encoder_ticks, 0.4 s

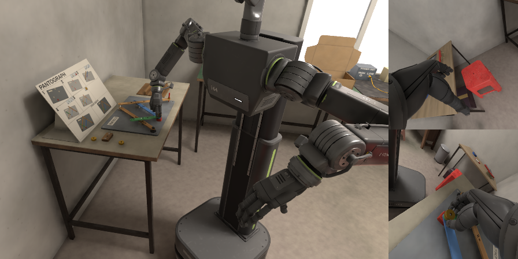R joints 80 127 -136 103 142 -42 -123, 94 -477 45, 0 0 -100, 62 79 0, 18, tips 9 24 104, 20 55 105, 5 52 104, -8 34 49, -18 34 44. L joints 131 104 -124 124 91 -63 -8, 397 371 279, 0 0 -100, -87 50 0, 81, tips 13 10 103, 18 -89 104, 3 -90 105, -11 -90 102, -24 -88 86. Torso joints 751. Base. Camera 764 539 699, -58 -63 -52, -76 65 6
2959,3492,498,3215,3666,1566,648,18,9,24,104,20,55,105,5,52,104,-8,34,49,-18,34,44,3534,3229,641,3458,3082,1328,1956,81,13,10,103,18,-89,104,3,-90,105,-11,-90,102,-24,-88,86,751,0,0,2048

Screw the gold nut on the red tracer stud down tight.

2917,3346,557,3187,3468,1366,444,24,10,21,104,20,59,105,5,56,104,-8,34,50,-18,34,45,3534,3229,641,3458,3082,1329,1956,81,13,10,103,18,-89,104,3,-90,105,-11,-90,102,-24,-88,86,751,0,0,2048
